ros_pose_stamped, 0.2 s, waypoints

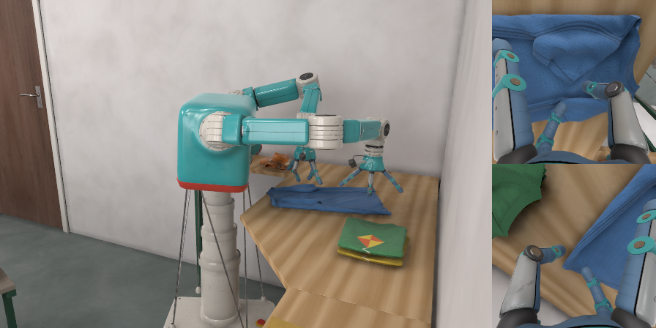R 539 -169 97, -1 -1 -100, 27 96 -1, 35, tips 0 -24 123, 97 0 108, 0 24 123, -96 0 108. L 328 -19 88, 0 0 -100, -82 -57 0, 34, tips 0 24 123, 92 0 112, 0 -23 123, -97 0 108. Base. Camera 197 -1480 564, -6 96 -28, 100 6 0
right_pose: {position: {x: 0.5392, y: -0.1693, z: 0.0969}, orientation: {x: -0.136, y: -0.991, z: 0.005, w: 0.003}}
right_gripper: {position: 0.0352}
right_thumb: {thumb_x: 0.0000, thumb_y: -0.0242, thumb_z: 0.1234}
right_index: {index_x: 0.0966, index_y: 0.0000, index_z: 0.1082}
right_middle: {middle_x: 0.0000, middle_y: 0.0244, middle_z: 0.1234}
right_ring: {ring_x: -0.0963, ring_y: 0.0000, ring_z: 0.1081}
left_pose: {position: {x: 0.3284, y: -0.0192, z: 0.0883}, orientation: {x: 0.886, y: -0.464, z: -0.001, w: 0.000}}
left_gripper: {position: 0.0340}
left_thumb: {thumb_x: 0.0000, thumb_y: 0.0239, thumb_z: 0.1232}
left_index: {index_x: 0.0924, index_y: 0.0000, index_z: 0.1118}
left_middle: {middle_x: 0.0000, middle_y: -0.0234, middle_z: 0.1232}
left_ring: {ring_x: -0.0965, ring_y: 0.0000, ring_z: 0.1082}
base: {forward: 0.0000, left: 0.0000, turn_left: 0.000}

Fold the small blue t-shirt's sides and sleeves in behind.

right_pose: {position: {x: 0.5669, y: -0.1638, z: 0.0771}, orientation: {x: -0.070, y: -0.998, z: 0.004, w: -0.001}}
right_gripper: {position: 0.0353}
right_thumb: {thumb_x: 0.0000, thumb_y: -0.0243, thumb_z: 0.1233}
right_index: {index_x: 0.0966, index_y: 0.0000, index_z: 0.1083}
right_middle: {middle_x: 0.0000, middle_y: 0.0241, middle_z: 0.1234}
left_pose: {position: {x: 0.3321, y: -0.0335, z: 0.0744}, orientation: {x: 0.903, y: -0.430, z: -0.001, w: 0.001}}
left_gripper: {position: 0.0338}
left_thumb: {thumb_x: 0.0000, thumb_y: 0.0240, thumb_z: 0.1232}
left_index: {index_x: 0.0955, index_y: 0.0000, index_z: 0.1088}
left_ring: {ring_x: -0.0976, ring_y: 0.0000, ring_z: 0.1080}
base: {forward: -0.0001, left: 0.0000, turn_left: 0.000}
